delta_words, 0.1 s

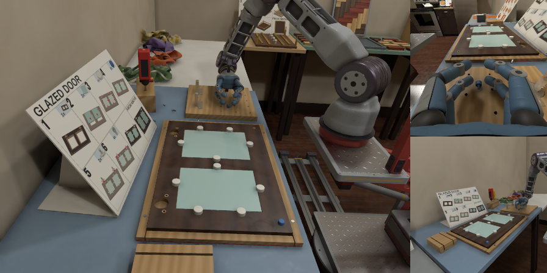R 119 476 1056, 1 27 -96, -100 0 -1, 21, tips 18 -19 146, 18 18 145, -18 19 146, -18 -18 146. Base. Camera 1356, 3 53 85, 100 -5 0

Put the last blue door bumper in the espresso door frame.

R right 1 up 1 near 3 tipaway 10 close 3t500503499i500496499m500496499r500503499 B500500500
